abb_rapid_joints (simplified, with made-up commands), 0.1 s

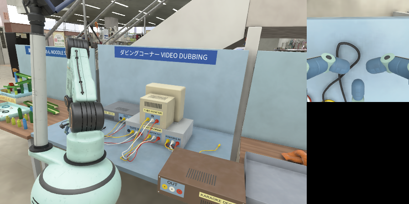R joints -56 38 116 -15 23 10, 228 365 38, 0 -1 -100, 51 86 0, 25, tips 0 -20 133, 18 10 133, -18 11 132. Torso joints 295. Base. Camera -521 -528 622, 87 41 -29, 43 -90 4
MoveAbsJ [-55.6,38.1,116.3,-15.0,22.7,10.0], v10, fine, tool0;
g_MoveTo 25.2;
Set_thumb [0.0,-20.4,132.5];
Set_index [18.0,10.3,132.7];
Set_middle [-17.9,10.5,132.4];
Set_torso [294.7];
Set_base [0.0,0.0,0.0];

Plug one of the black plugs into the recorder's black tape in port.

MoveAbsJ [-55.7,37.4,116.3,-14.6,23.6,9.6], v60, fine, tool0;
Set_thumb [0.0,-21.0,132.6];
Set_index [18.2,10.0,132.1];
Set_middle [-17.7,10.0,132.5];
Set_base [0.0,0.2,0.0];
